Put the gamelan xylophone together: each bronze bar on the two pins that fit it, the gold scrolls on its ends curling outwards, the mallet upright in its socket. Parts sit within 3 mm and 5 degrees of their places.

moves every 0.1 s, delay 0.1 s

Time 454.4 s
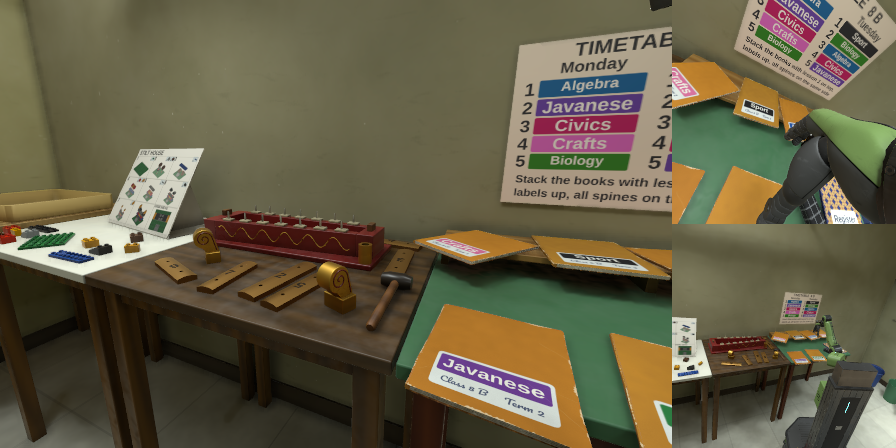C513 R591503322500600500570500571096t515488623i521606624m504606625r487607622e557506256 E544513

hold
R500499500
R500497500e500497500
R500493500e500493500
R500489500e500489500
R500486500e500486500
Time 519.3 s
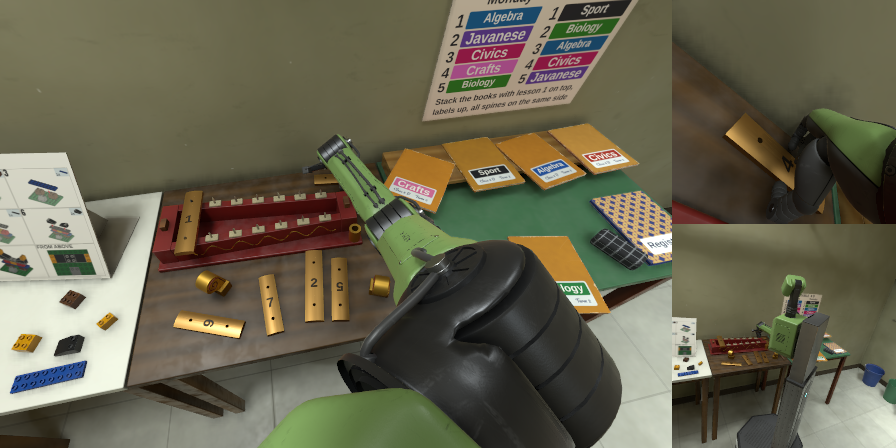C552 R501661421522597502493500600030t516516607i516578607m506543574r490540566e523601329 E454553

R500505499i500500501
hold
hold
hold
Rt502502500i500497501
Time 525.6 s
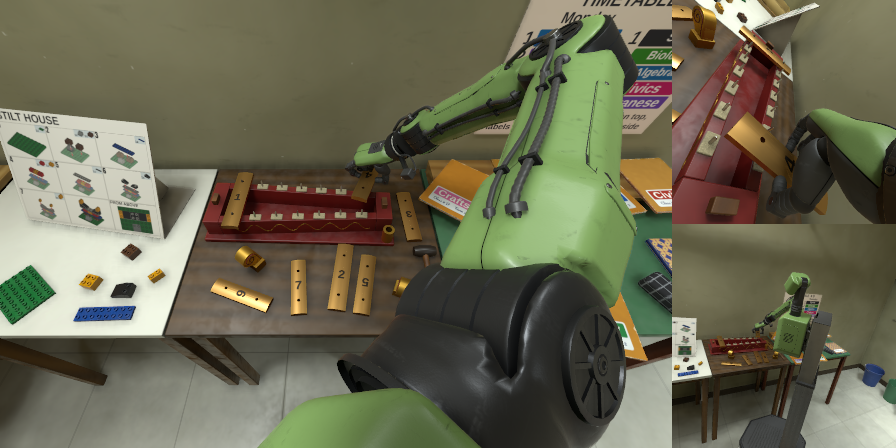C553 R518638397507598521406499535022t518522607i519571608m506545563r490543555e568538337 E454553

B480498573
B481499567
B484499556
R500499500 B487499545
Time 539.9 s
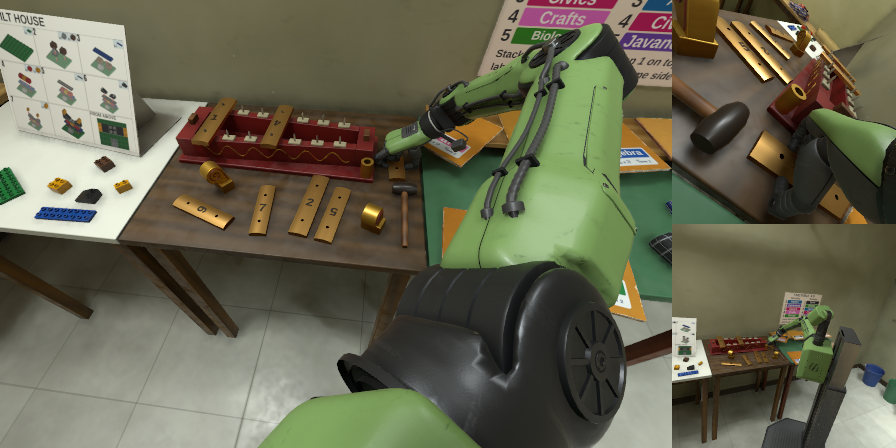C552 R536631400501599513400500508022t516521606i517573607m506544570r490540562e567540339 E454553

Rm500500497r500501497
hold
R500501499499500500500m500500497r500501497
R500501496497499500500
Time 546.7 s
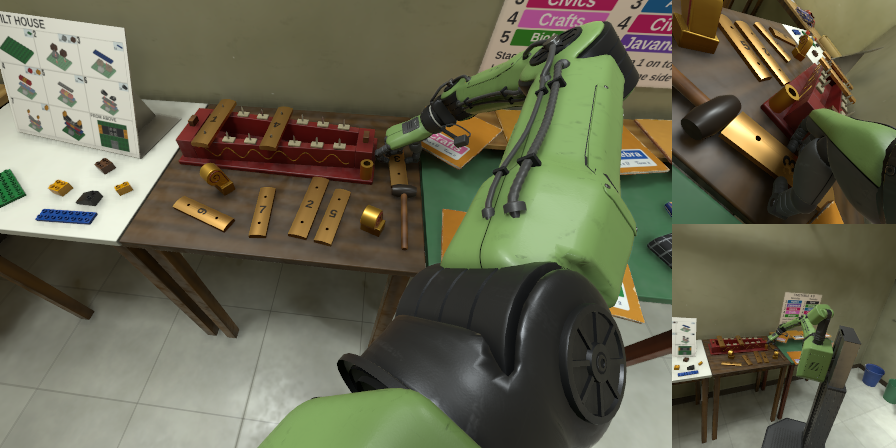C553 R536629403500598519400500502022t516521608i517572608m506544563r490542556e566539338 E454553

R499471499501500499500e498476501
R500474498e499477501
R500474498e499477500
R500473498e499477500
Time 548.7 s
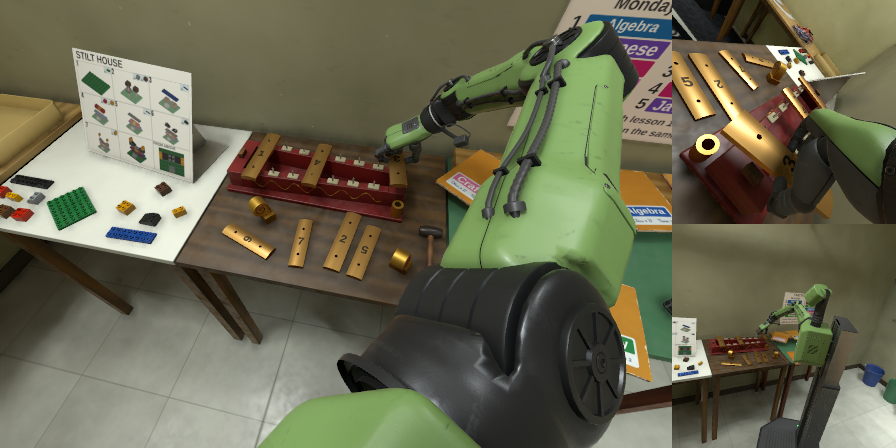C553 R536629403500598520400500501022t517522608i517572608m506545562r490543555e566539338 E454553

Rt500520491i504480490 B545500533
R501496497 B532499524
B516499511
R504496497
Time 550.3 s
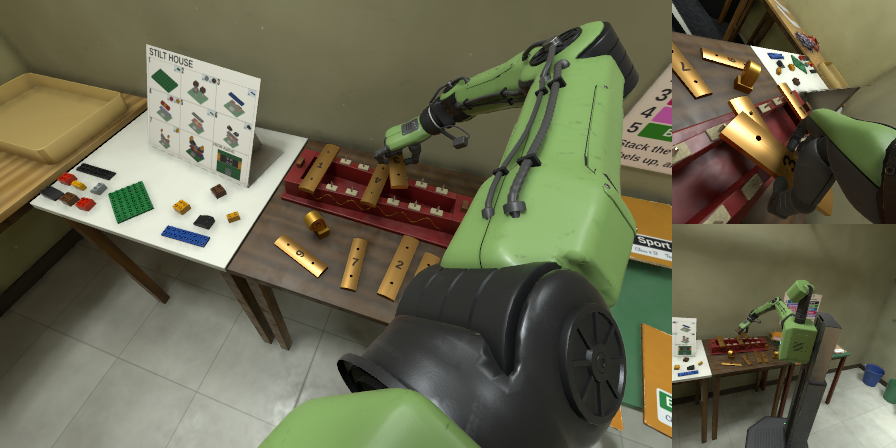C553 R535630403501598519400500503022t516522607i517572608m506545562r490543555e566539338 E454553

R463497500498513501500
R461498499498515501500
R463498497499515501500
R471500495500513501500
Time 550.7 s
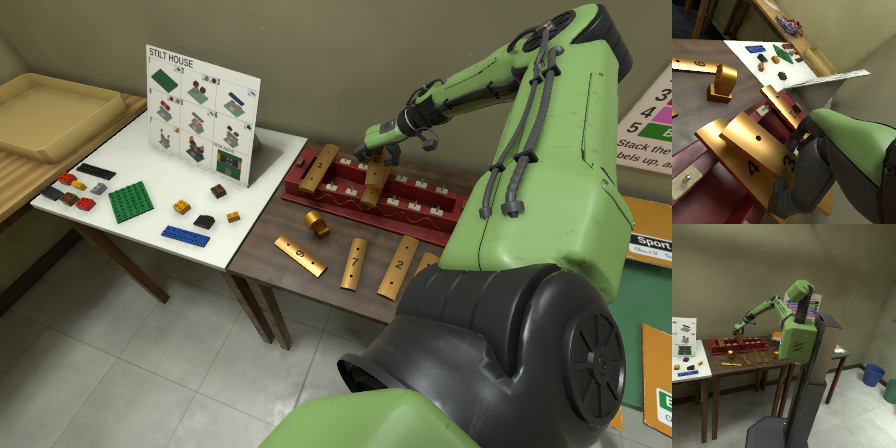C553 R521629402503599516402499521022t516522607i517572608m506545562r490543555e563535340 E454553

R480503493500510500500
R490503494500506499500
R496500497
hold
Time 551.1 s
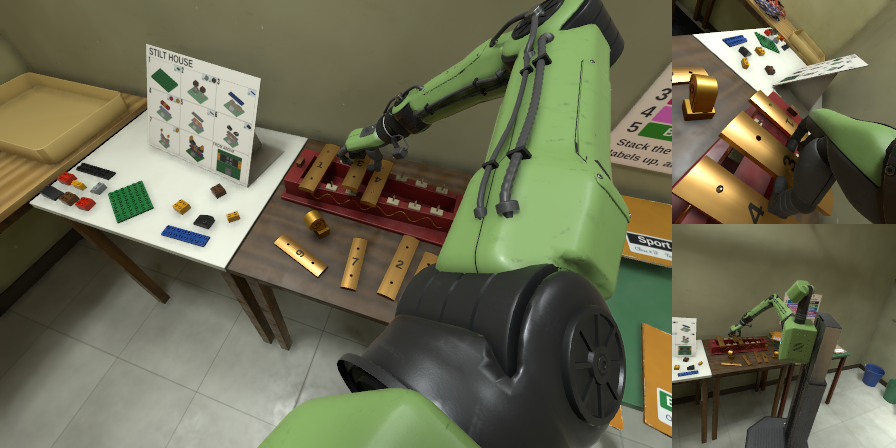C553 R512631400505599515407500536022t516522607i517572608m506545562r490543555e559533341 E454553

hold
hold
R499501500e500505500
R499506500e500510500
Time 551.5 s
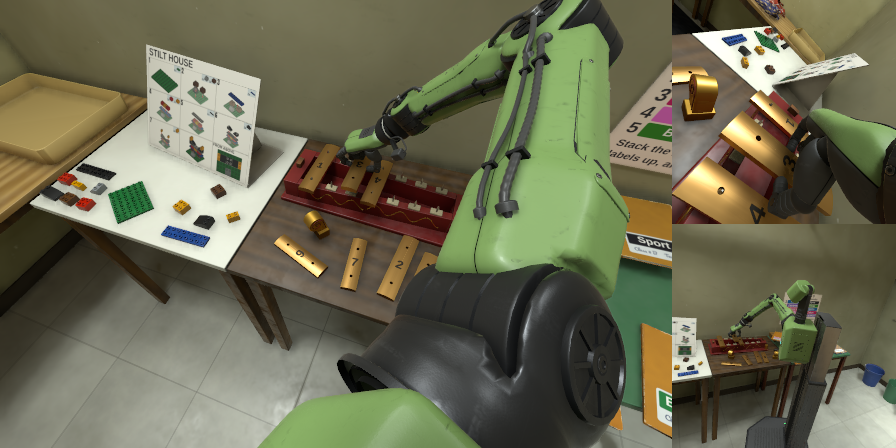C553 R512631400506599515407500536022t516522607i517572608m506545562r490543555e559533341 E454553

R499509500e500512500
R500505500e500510500
Re500504500
hold
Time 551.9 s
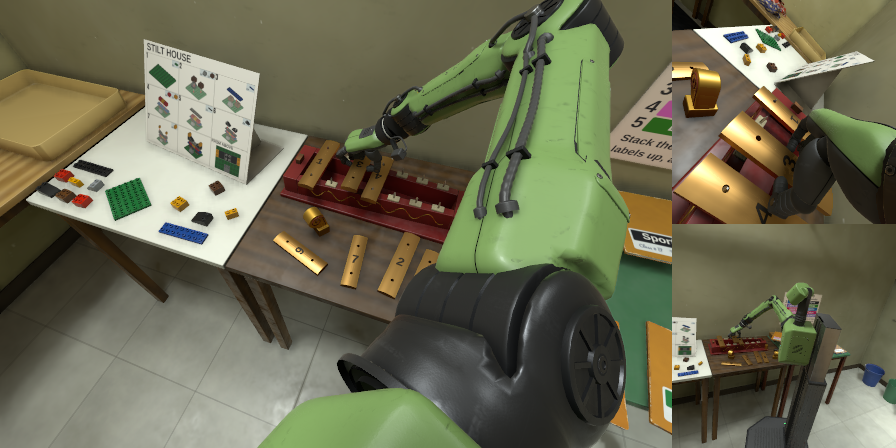C553 R512631400505599515407500536022t516522607i517572608m506545562r490543555e559533341 E454553

hold
hold
R499498500
R498498501
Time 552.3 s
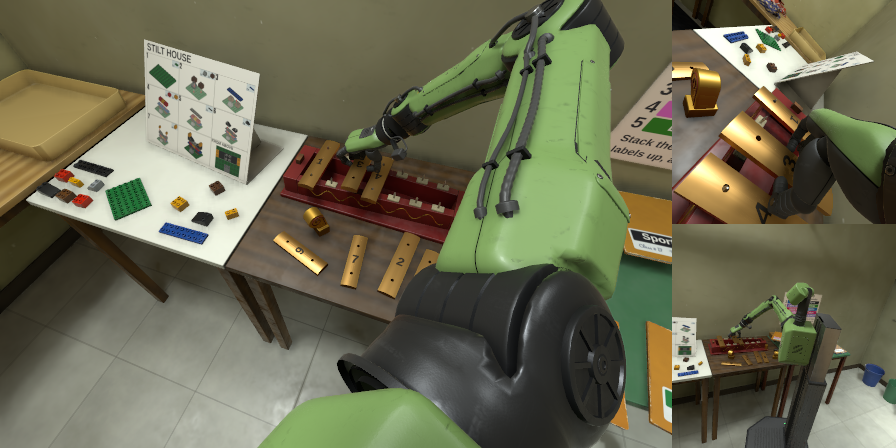C553 R512631400505599515407500536022t516522607i517572608m506545562r490543555e559533341 E454553

R497497501501501500500
hold
hold
hold
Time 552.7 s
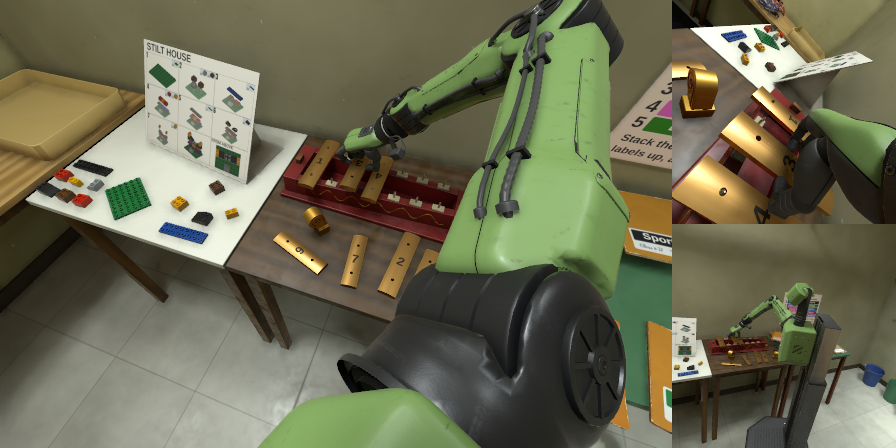C553 R512630401505599515407499537022t516522607i517572608m506545562r490543555e559532341 E454553

R499500500e498502501
R499506500e498508501
R499512500e498514501
R500513500e499515500
R500507500e498510501
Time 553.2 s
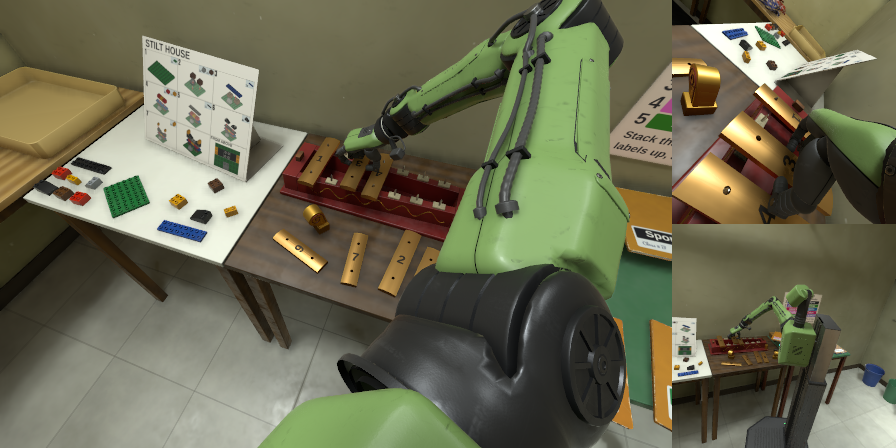C553 R512630401506599515407500537022t516522607i517572608m506545562r490543555e559532341 E454553

Re498503501
hold
R500499499500500500500
hold
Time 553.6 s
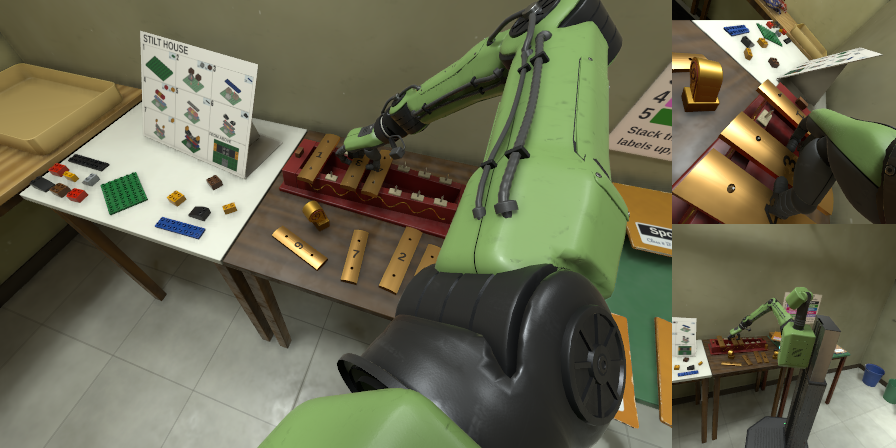C553 R512630401506599515407500537022t516521607i517572608m506545562r490543555e559532342 E454553

R500501500t502519493i503482491
Rt501509498i501491497
Rt500499500i500501500
Rt500498500i500502500
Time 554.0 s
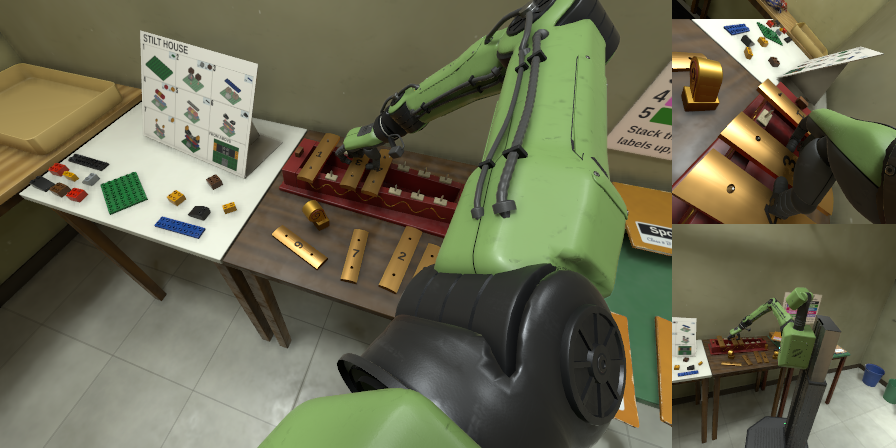C552 R512630401507599515407501537022t516521607i517572608m506545562r490543555e558532342 E454553

Rt499497500i500503500
Rt498496500i500505500
Rt498495501i499505500m500499504r500499503
Rt499495500i499503499m500498507r500497506
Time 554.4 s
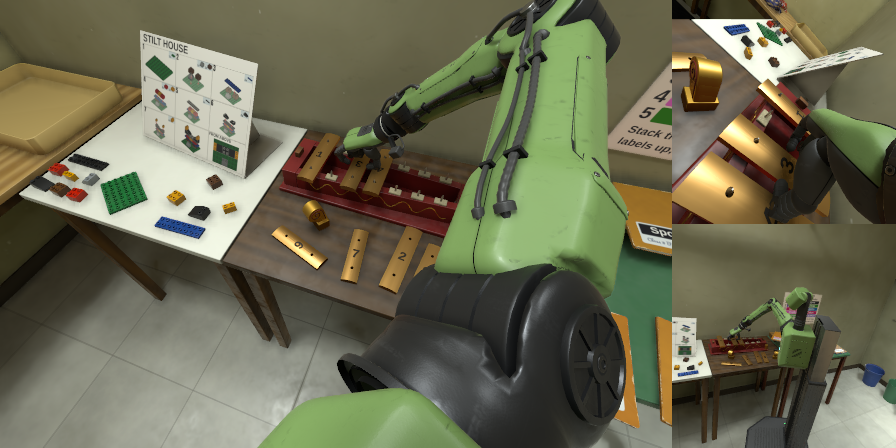C552 R511630401506599515407500537027t515518607i517576608m506545563r490543555e558532342 E454553

Rm500498507r500498508
Rm500500506r500498506
Rt502497500m500501505r500500505
Rt503498500
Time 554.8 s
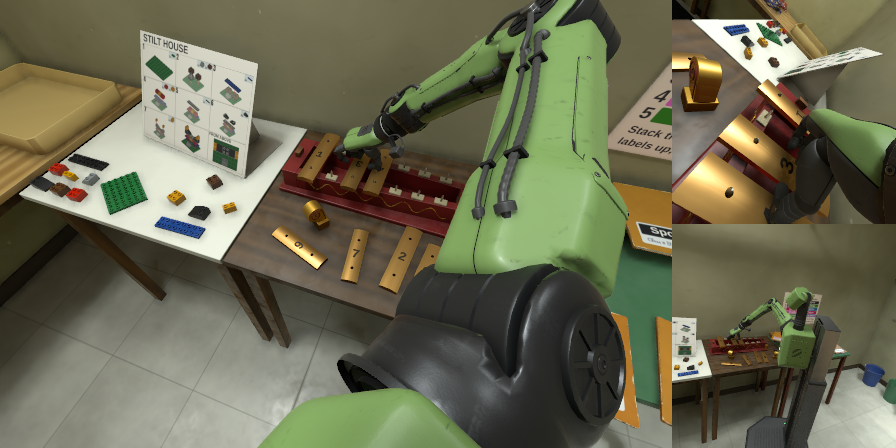C552 R511630401506599515407500537030t514516607i516578607m506543571r490540564e558532342 E454553

hold
Rm500500501
hold
Rt502498499
R501498499e502497499
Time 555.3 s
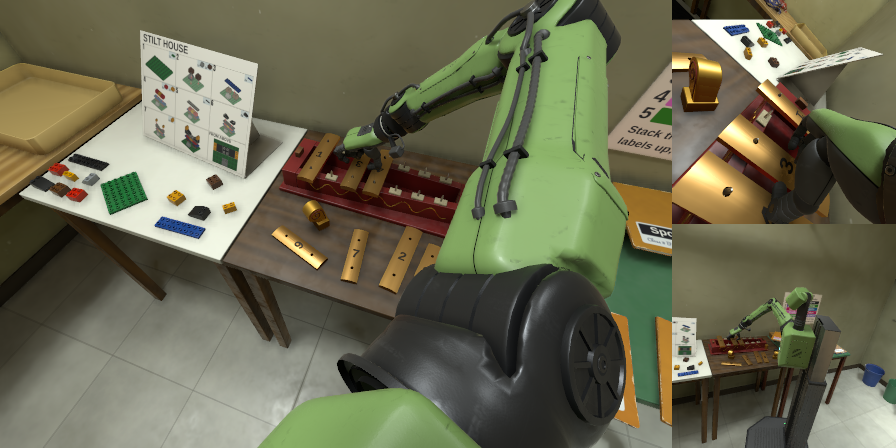C552 R511630401506599515407500537030t516516607i516578607m506543574r490540566e558532342 E454553

R501490499e502490499
R500482499t500500499e502482499
R500477498t499501499e502479499
R500479499e501479500
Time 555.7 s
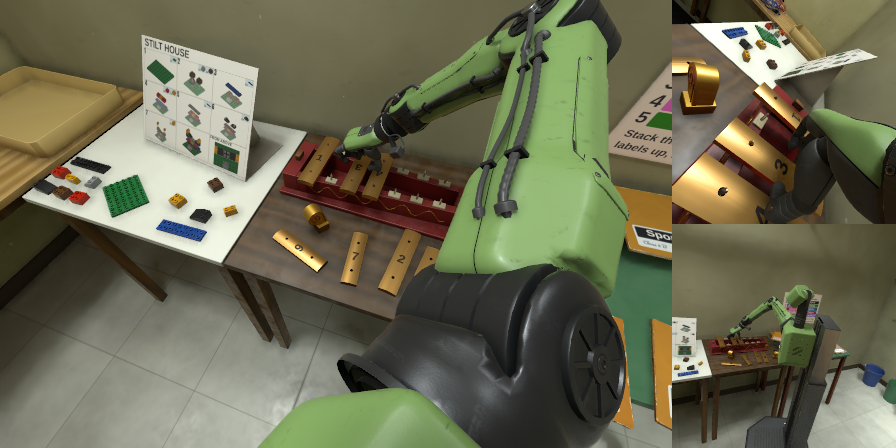C553 R511630401506599515407500537031t518515607i516578607m506543574r490540566e558532342 E454553

R500486499t499500500e500485500
R500495500
hold
hold
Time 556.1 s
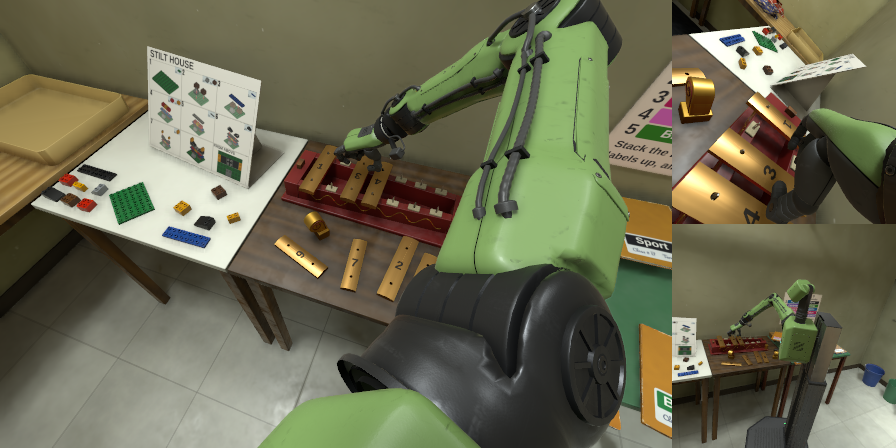C552 R512630401506599515407500537030t516516607i516578607m506543574r490540566e558532342 E454553

hold
R488501490502499501500t500502499i500498500
R477502478505498502500t500503500i500497500
R470504466507497503500t500501499i500499500
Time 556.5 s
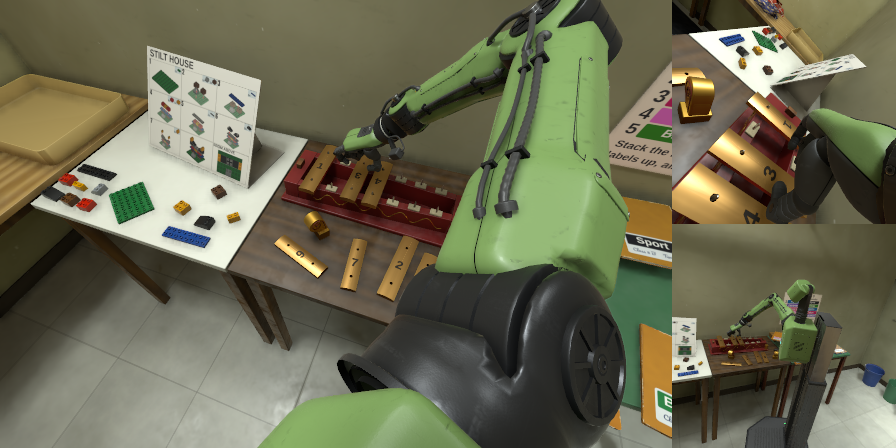C552 R510630399505599516407499536030t516516607i516578607m506543574r490540566e559532342 E454553

R470504458508497503500
R474506451508498501500
R482508448507498500500
R490509445506498499500
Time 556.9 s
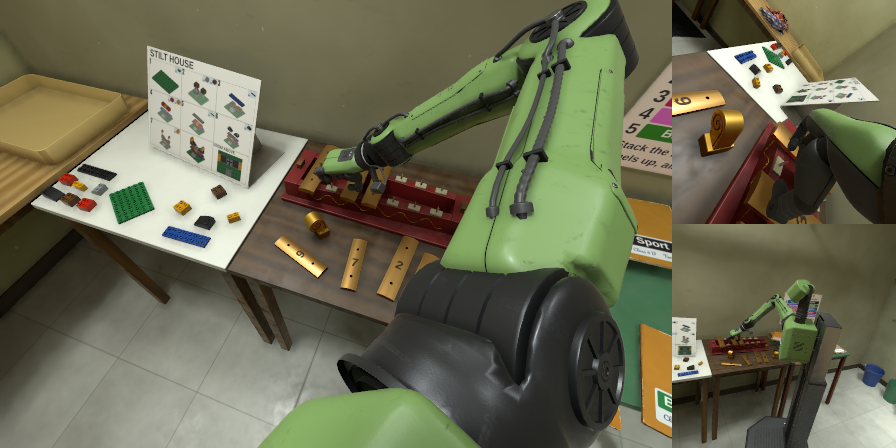C552 R498633383502596527406493532028t516518606i516577607m506543574r490540566e564535339 E454553

R497510445504499498500
R506515449502498497500
R514522454500497497500
R521530462497497497500
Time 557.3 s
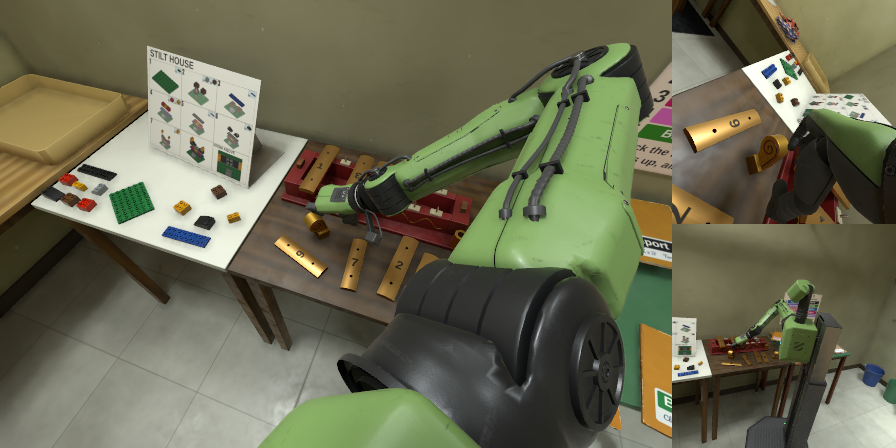C552 R496637361504594534405493529028t516518606i516577607m506543574r490540566e574545334 E454553

R525533471496497497500
R524530479496498497500
R519522485497499498500
R510512492498499499500
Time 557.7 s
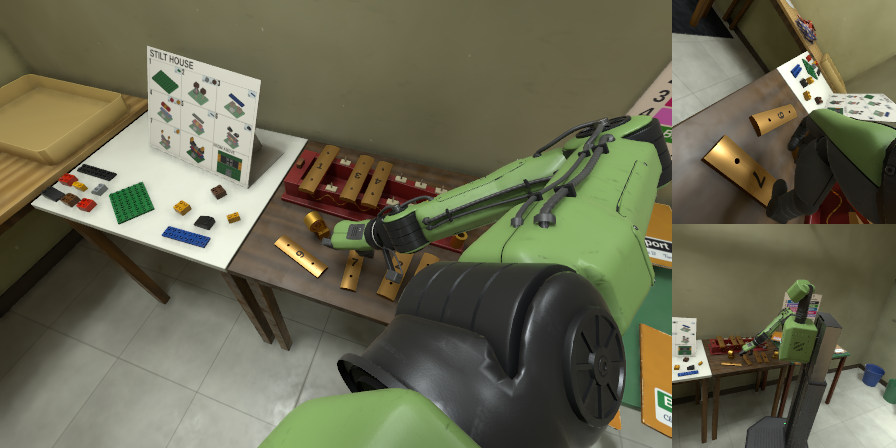C552 R506650347507595530403498526028t516518606i516577607m506543574r490540566e584559323 E454553

hold
R500501500
hold
hold
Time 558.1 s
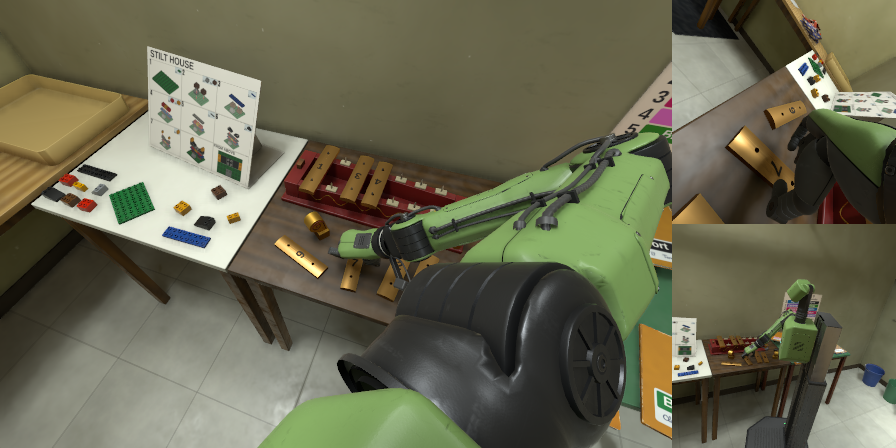C552 R508654345507596529403499525028t516518606i516577607m506543574r490540566e586561320 E454553

R499498501500500499500
R498497502
hold
hold
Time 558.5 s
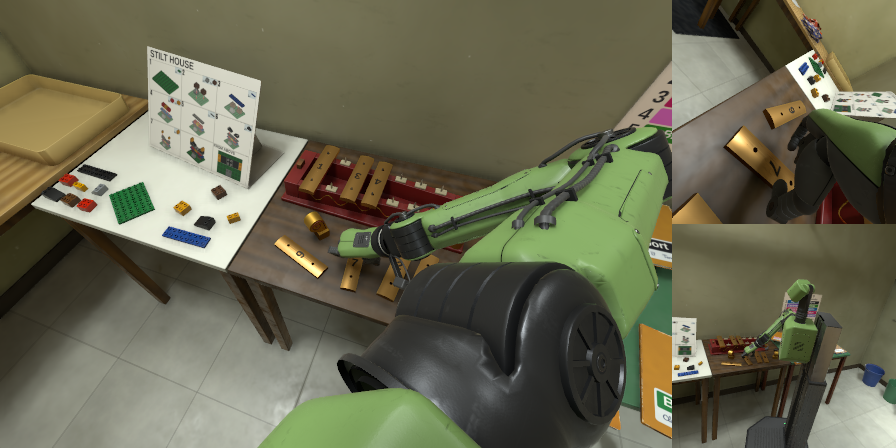C552 R508653345507596529403500525028t516518606i516577607m506543574r490540566e585560321 E454553

R500500500
hold
hold
hold
R500502500e499502501
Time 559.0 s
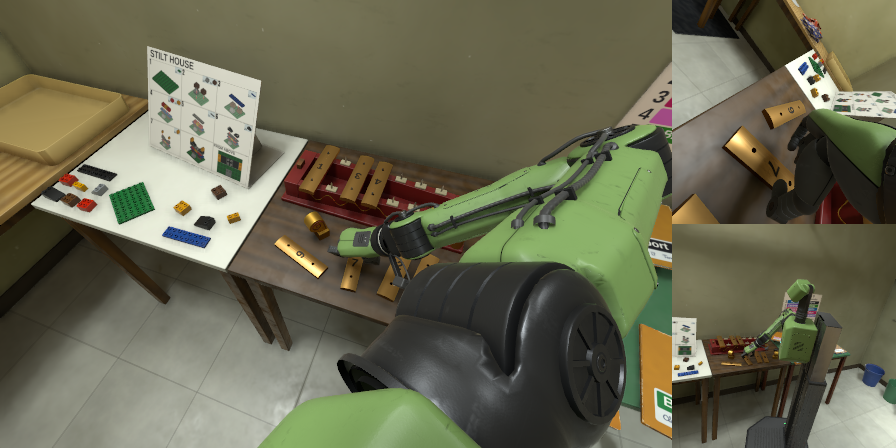C552 R508653345508596528403500525028t516518606i516577607m506543574r490540566e585560322 E454553

R500509500e499509501
R499517500e500517500
R499521500e500522500
R499519500e499519501
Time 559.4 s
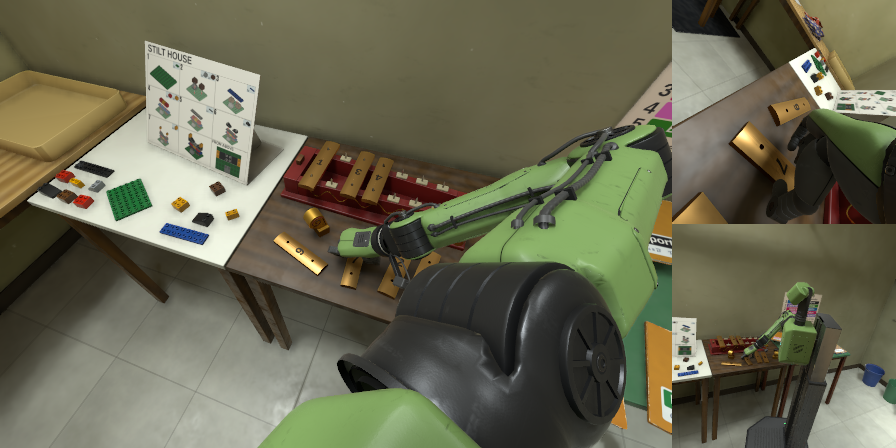C552 R508653345508596529403500525028t516518606i516577607m506543574r490540566e585558322 E454553

R499512500e499512501
Ri500500501
Rt501499500
Ri500501503
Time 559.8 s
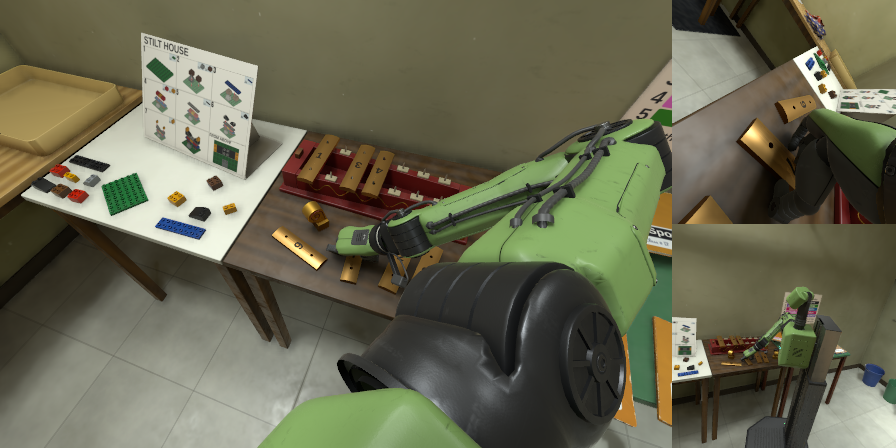C552 R507652346508595529403500525026t515518606i516575606m506543574r490540566e584559323 E454553

Rt502499501i499502503
hold
Rt502504500i500497502
Rt502505500i500496501
hold
Rt501499500i500496501
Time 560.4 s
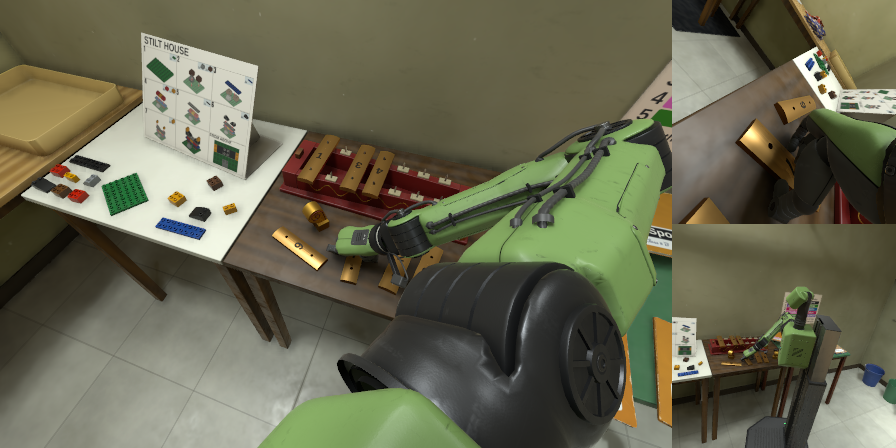C552 R507652346507596529403500525024t515519606i517574606m506543574r490540566e584559323 E454553

hold
Ri500496502
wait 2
Ri500496502
hold
Ri500499502
Rt501505500i500496500m500500499r500500499
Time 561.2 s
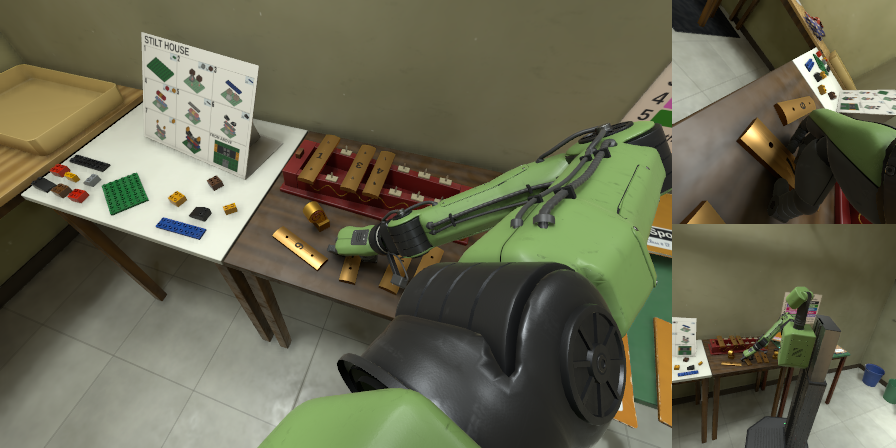C552 R507652346507596529403499525023t515519606i517570606m506543574r490540566e585559323 E454553

Rt502512498i502490497m500500497r500500497
Rt502518495i503484494
Rt502516496m500500497r500500497
Rt503517495i503483494m500500497r500500497
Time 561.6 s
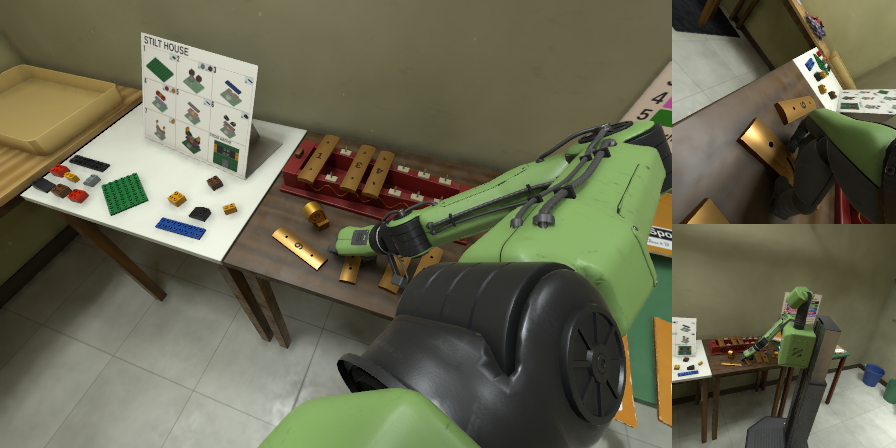C552 R507652346507596529403500525020t516522606i518570606m506543571r490541563e585559323 E454553

Rt502517495m500500497
Rm500500497r500500497
hold
R504503500m500500497r500501497
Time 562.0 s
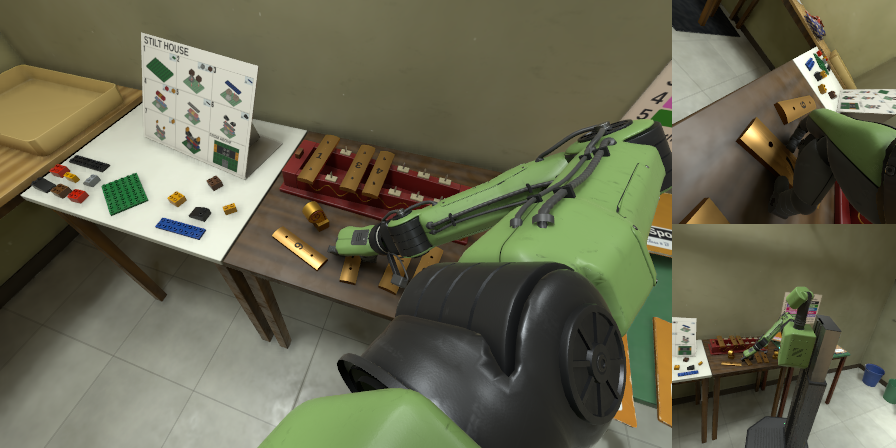C552 R507652346507596528403500525020t516522606i518570606m506544568r490541560e584559323 E454553

R504496500e502495497
R503487500m500500497r500501498e502486497
R501479500e501479499
R500475499i502483491m500501498r500501499e499477501
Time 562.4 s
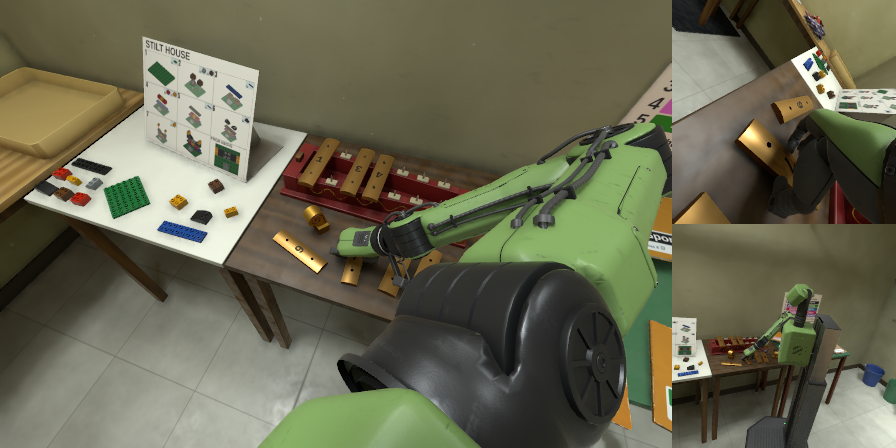C553 R508653345508596528403500525019t517522607i518569608m506544564r490542557e585561321 E454553

R499480499e499482501
Re500493500
hold
hold
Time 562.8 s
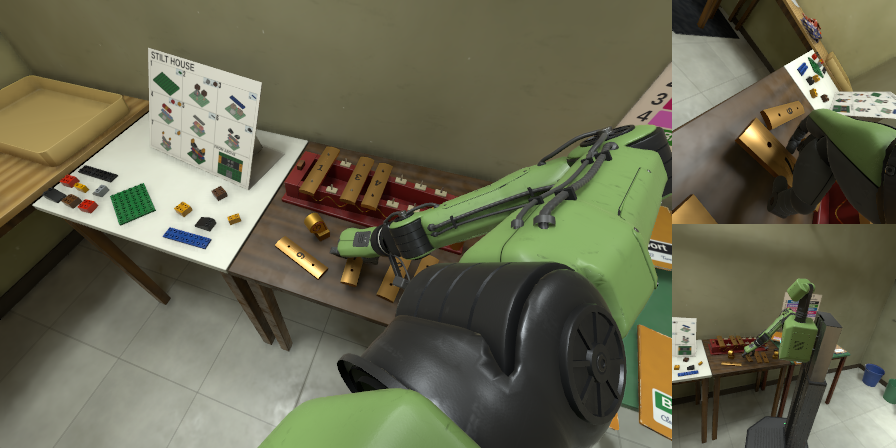C552 R508653345508596528403500525020t517522608i518569608m506545563r490543556e585560322 E454553

hold
R499498499
B499500499
B494500489
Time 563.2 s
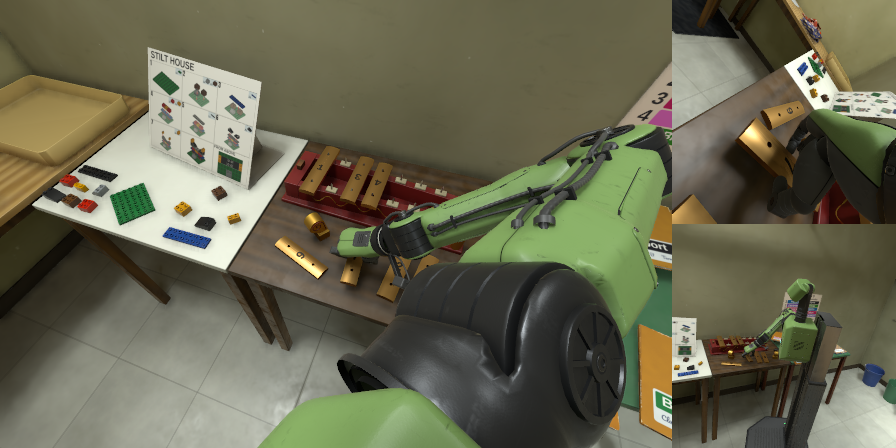C552 R508653345508596529403500525020t517522608i518569608m506545563r490543556e585560322 E454553

B485500471
B476501453
R503498497 B471501444
B472501445
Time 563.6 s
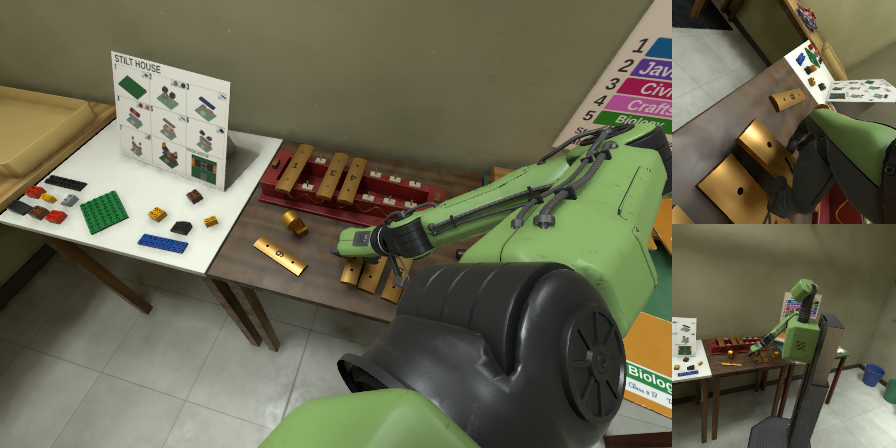C553 R508653345508596528403501525020t517522608i518569608m506545563r490543556e582559324 E454553

B477501456
B487501474
hold
R497499501
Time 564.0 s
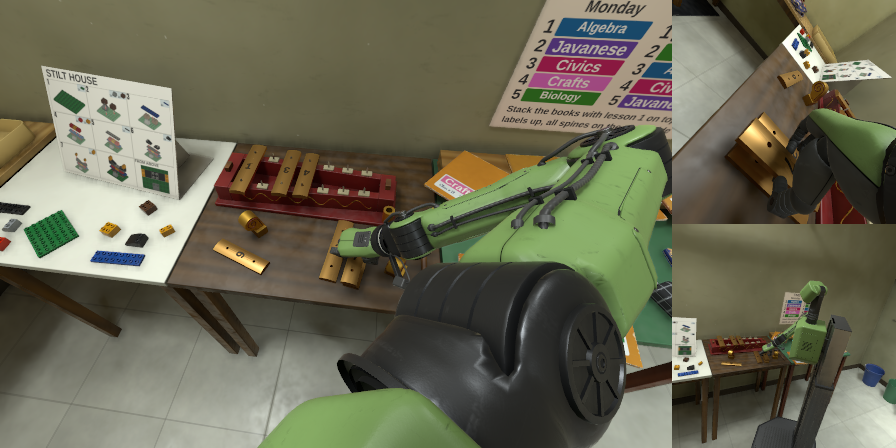C552 R508653346507595529403500525020t517522608i518569608m506545563r490543556e584560322 E454553

hold
hold
hold
hold
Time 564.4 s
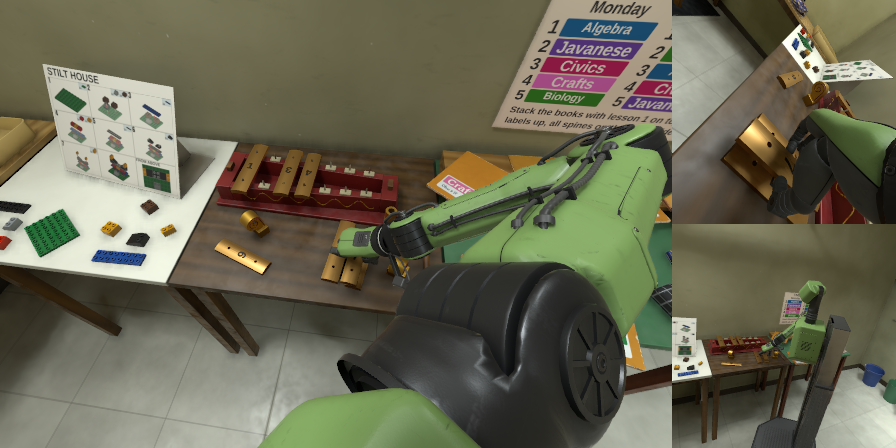C552 R508653345508596529403500525020t517522608i518569608m506545563r490543556e585560322 E454553

hold
R494492508501499500500
R488484518502498500500
R482477526504497501500
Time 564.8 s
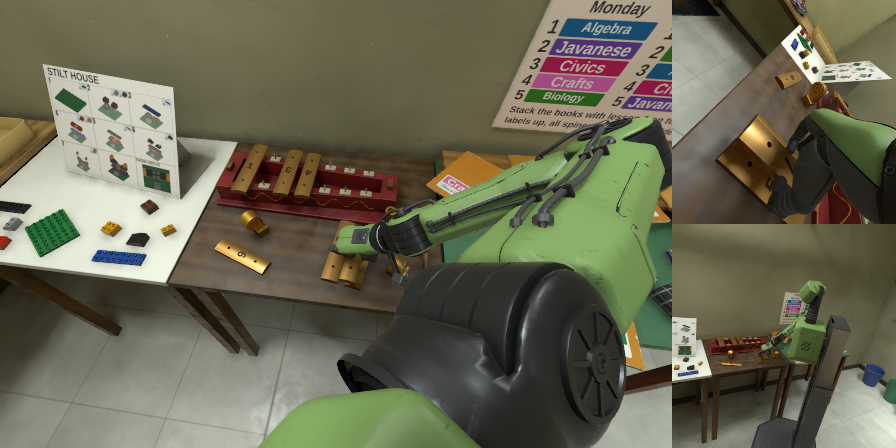C552 R507651348507595530403500524020t517522608i518569608m506545563r490543556e584558323 E454553

R479474531505496501500
R479472534505496501500
R481472535504496501500t500517492r500501499
R484475539503497501500
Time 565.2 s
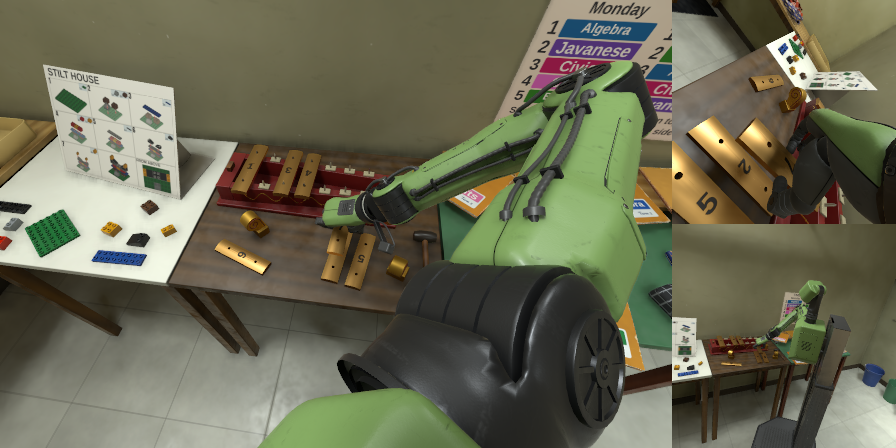C552 R499641362504593536402498519020t517522608i518569608m506545563r490543556e575547333 E454553

R491479542502497501500
R500485545499497501500
R511489546497497500500
R521493544495498500500
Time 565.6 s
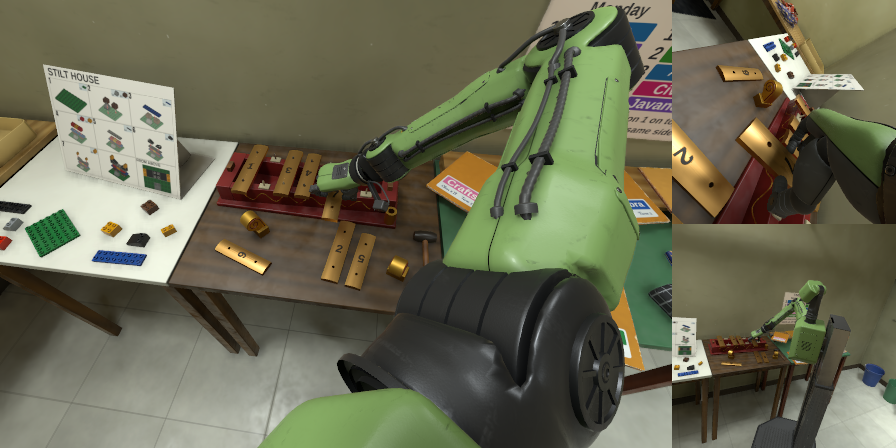C552 R496633380502593536401496514020t517522607i518569608m506545563r490543555e566536338 E454553

R528495540494498499500
R534498533494499498500
R536501525495500497500
R532505516497501497500
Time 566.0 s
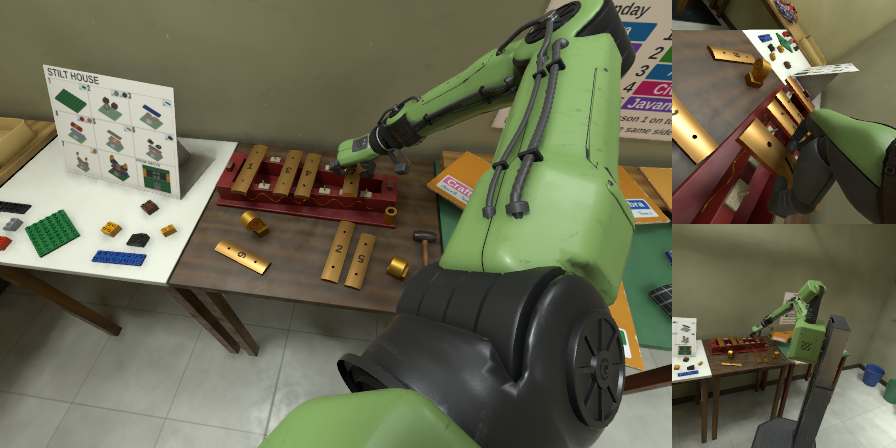C553 R509632396503596528401499512020t517522607i518569608m506545563r490543555e563534340 E454553

R524506507498501497500
R513505502
hold
R499499500500500499500
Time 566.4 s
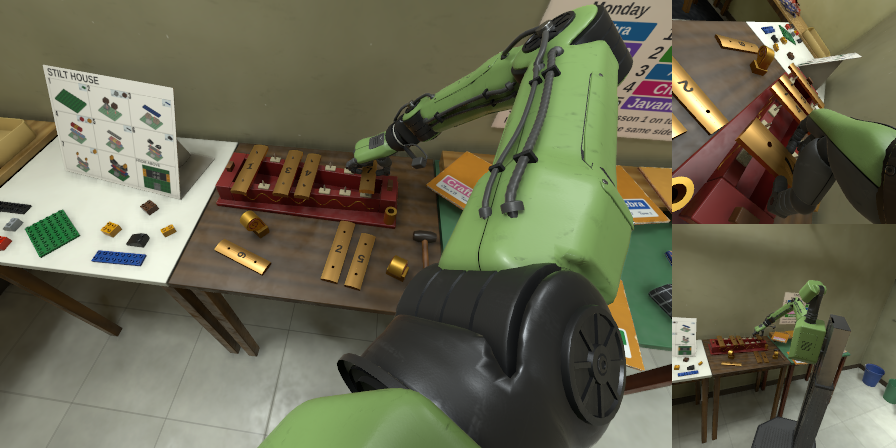C553 R518634399505597525401502512020t517522607i518569608m506545563r490543555e563536340 E454553

hold
hold
R500499500
R500504500e500506500
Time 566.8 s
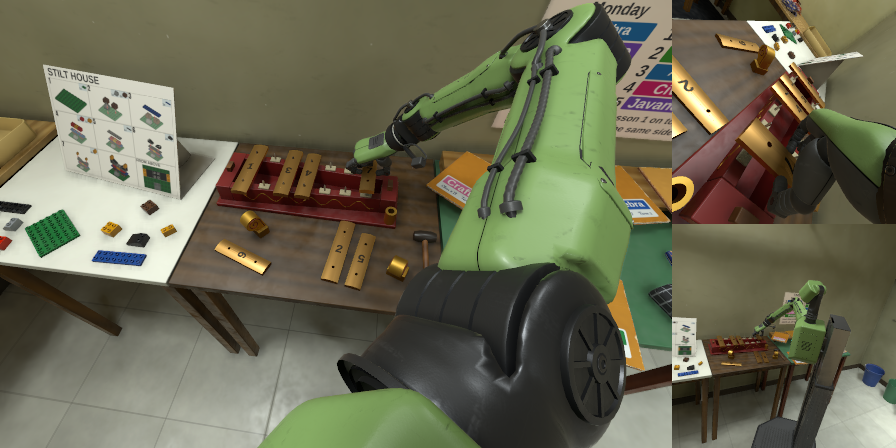C553 R518634399506597525401503512020t517522607i518569608m506545563r490543555e563536340 E454553

R499511500e500514500
R499517500e500519500
R499517500e499520500
R499512500e499515500
